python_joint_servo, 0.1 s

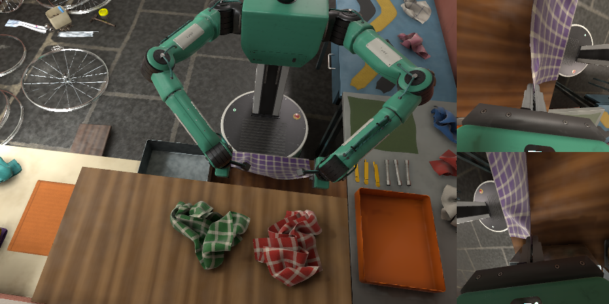R joints 104 27 -121 81 -58 75 -46, 630 -151 129, -25 11 -96, 97 -1 -25, 2. L joints 105 30 -122 81 122 -75 -50, 630 183 131, -25 -11 -96, -97 1 25, 2. Torso joints 582. Base. Camera 1162 -67 1277, -46 -7 -88, -13 99 -1
right.servo_j([1.814, 0.468, -2.104, 1.407, -1.005, 1.304, -0.805])
right.gripper.move(0.002)
left.servo_j([1.829, 0.522, -2.125, 1.419, 2.137, -1.313, -0.869])
left.gripper.move(0.002)
torso.move(0.582)
base.move(0.000, 0.000, 0.000)

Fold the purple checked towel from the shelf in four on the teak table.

right.servo_j([1.816, 0.466, -2.104, 1.399, -1.041, 1.266, -0.805])
right.gripper.move(0.000)
left.servo_j([1.828, 0.519, -2.121, 1.410, 2.099, -1.276, -0.867])
